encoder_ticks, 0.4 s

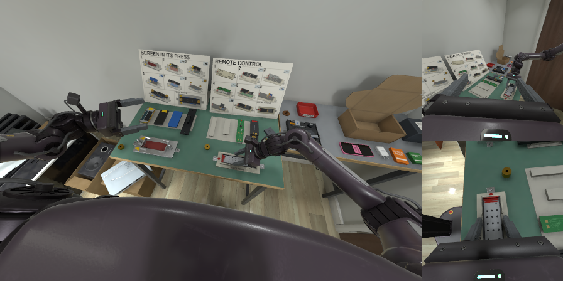R joints 35 41 -54 96 -64 -8 -149, 434 -53 40, 0 60 -80, 100 0 0, 47. L joints 19 112 -67 117 44 50 -97, 408 305 313, 49 -87 -7, -87 -49 -3, 110. Torso joints 817. Base. Camera 123 15 664, 53 10 -84, 18 -98 0
2449,2520,1435,3144,1319,1958,355,47,2263,3318,1280,3376,2554,2615,949,110,817,0,0,2048

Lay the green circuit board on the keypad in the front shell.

2452,2522,1438,3152,1313,1958,363,51,2263,3318,1280,3376,2554,2615,949,110,817,0,0,2048
